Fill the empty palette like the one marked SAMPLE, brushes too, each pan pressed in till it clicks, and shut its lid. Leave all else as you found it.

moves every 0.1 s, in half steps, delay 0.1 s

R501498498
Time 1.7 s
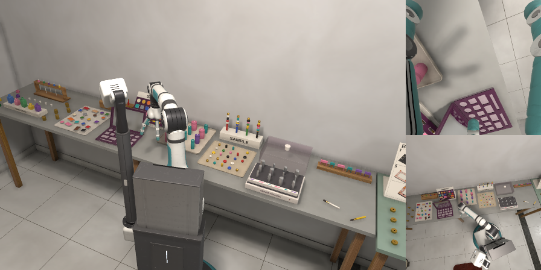C534 R449754643500600500401500517158t500410647i585472647m553573647r447573647l415472647e481680547

R501496498
R501488498e500490500
R501478498e500478500
R501468498e500468500
R501460498e500462500
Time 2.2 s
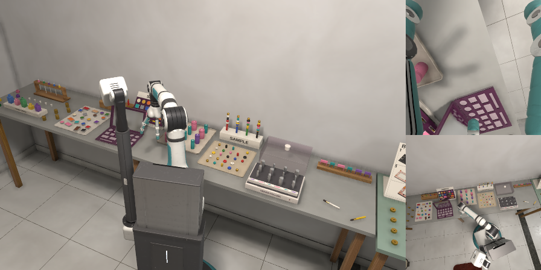C534 R449751643500600500401500517158t500410647i585472647m553573647r447573647l415472647e481678547

R502450500e500458500
R502446500e500458500
R503450497e500458500
R503456497e500458500
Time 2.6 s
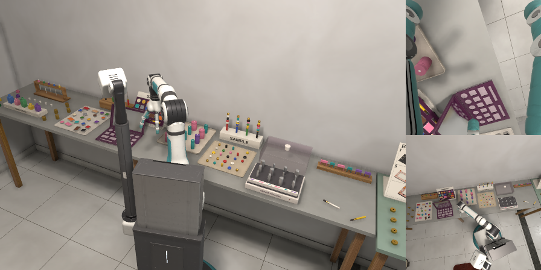C534 R449740643500600500401500517158t500410647i585472647m553573647r447573647l415472647e481667547

R501458498e500458500
R501458498e500458500
R501456498e500458500
R502458500e500458500
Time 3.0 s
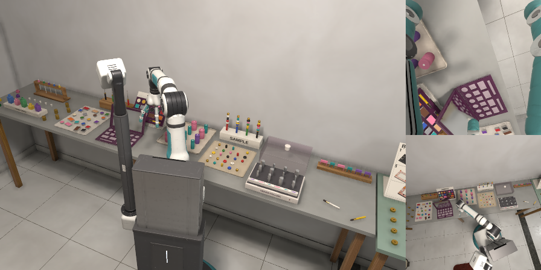C534 R449731643500600500401500517158t500410647i585472647m553573647r447573647l415472647e481658547

R502456500e500458500
R501454498e500458500
R501456498e500458500
R501458498e500458500
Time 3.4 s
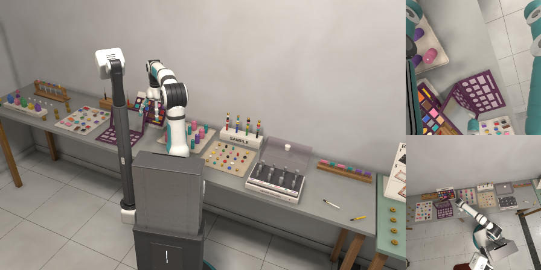C534 R449723643500600500401500517158t500410647i585472647m553573647r447573647l415472647e481651547

R501458498e500458500
R501456498e500458500
R503458497e500458500
R503456497e500458500
